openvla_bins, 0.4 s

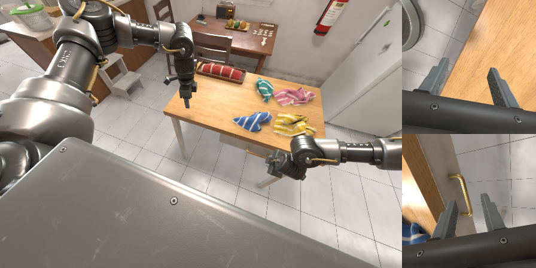R 349 139 676, 17 12 98, -33 94 -6, 36. L -63 -170 689, 0 48 88, 14 -87 47, 60. Base. Camera 1490, 0 -54 -84

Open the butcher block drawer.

109 121 153 149 135 124 84 128 128 128 128 128 128 140 128 128 128
